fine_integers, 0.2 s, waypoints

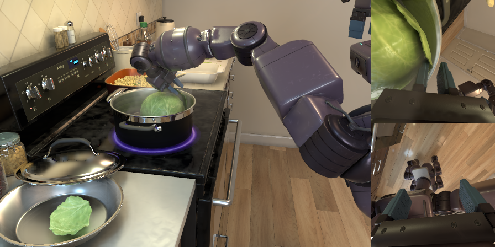R 438 -202 352, 0 0 -100, 0 -100 0, 94. L 837 219 146, 0 -71 -71, 2 -71 71, 20. Camera -149 848 520, 76 -52 -40, -56 -83 1
43806,-20161,35153,31412,13,-11,9400,83681,21915,14588,23549,180,-112,1994

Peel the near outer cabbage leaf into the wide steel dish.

43796,-20165,35149,31413,13,-15,9400,83677,22192,14292,23664,185,-150,1239
